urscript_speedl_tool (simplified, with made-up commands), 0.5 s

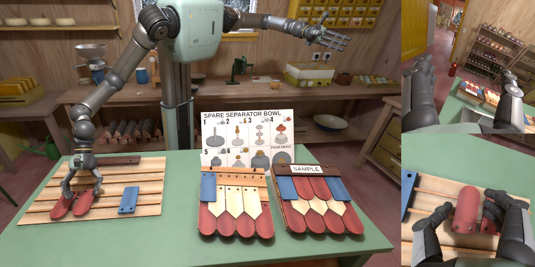R -434 584 505, 4 79 -61, -92 -21 -32, 61, tips 0 -40 145, 23 38 146, 0 38 146, -23 39 146. L 549 112 919, 20 7 -98, -93 -30 -21, 126, tips 0 76 145, 23 -74 147, 0 -74 147, -23 -74 147. Base. Camera 654, 0 54 84, 100 0 0

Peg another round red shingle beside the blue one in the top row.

right: speedl(in_tool([-0.005, 0.000, 0.006, 0.01, 0.00, 0.00]), a=5)
right: rq_move(132)
right: set_thumb([0.000, 0.000, 0.000])
right: set_index([0.000, 0.000, 0.000])
right: set_middle([0.000, 0.000, 0.000])
right: set_ring([0.000, 0.000, 0.000])
left: speedl(in_tool([0.000, -0.001, 0.001, 0.00, 0.00, 0.00]), a=5)
left: rq_move(0)
left: set_thumb([0.000, 0.000, 0.000])
left: set_index([0.000, 0.000, 0.000])
left: set_middle([0.000, 0.000, 0.000])
left: set_ring([0.000, 0.000, 0.000])
set_base([0.000, 0.000, 0.000])
